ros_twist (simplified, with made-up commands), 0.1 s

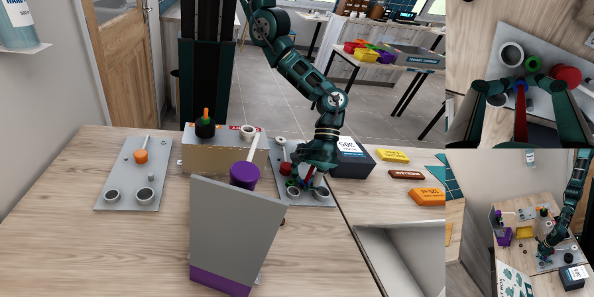R 476 271 25, 2 -3 -100, -97 25 -3, 20, tips 0 -17 151, 17 10 151, -15 9 150. Base. Camera 899 -80 505, -77 15 -62, 12 99 10

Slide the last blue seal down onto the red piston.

twist: {linear: {x: 0.000, y: 0.000, z: 0.000}, angular: {x: 0.00, y: 0.00, z: 0.00}}
gripper: {position: 0.005}
thumb: {thumb_x: 0.000, thumb_y: 0.000, thumb_z: 0.000}
index: {index_x: 0.000, index_y: 0.000, index_z: 0.000}
middle: {middle_x: 0.000, middle_y: 0.000, middle_z: 0.000}
cmd_vel: {linear: {x: 0.000, y: 0.000}, angular: {z: 0.00}}
